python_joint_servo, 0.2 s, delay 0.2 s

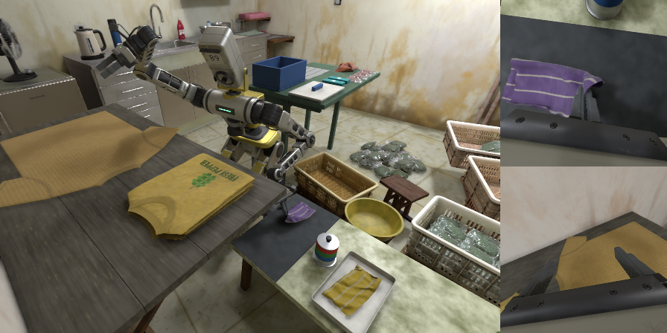R joints 130 33 -77 86 60 -106 -120, 515 -226 770, 81 -35 -46, -39 -92 1, 110. L joints -51 19 7 131 -9 -77 -96, 145 381 80, 11 42 -90, 95 -31 -3, 2. Torso joints 136. Base. Camera 1018 773 1003, -68 -47 -56, -56 83 -2
right.servo_j([2.274, 0.573, -1.352, 1.509, 1.048, -1.855, -2.086])
right.gripper.move(0.110)
left.servo_j([-0.891, 0.330, 0.126, 2.280, -0.150, -1.352, -1.683])
left.gripper.move(0.002)
torso.move(0.136)
base.move(0.000, 0.000, 0.000)

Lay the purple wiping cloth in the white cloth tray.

left.servo_j([-1.009, 0.324, 0.155, 2.299, -0.156, -1.263, -1.655])
left.gripper.move(0.000)
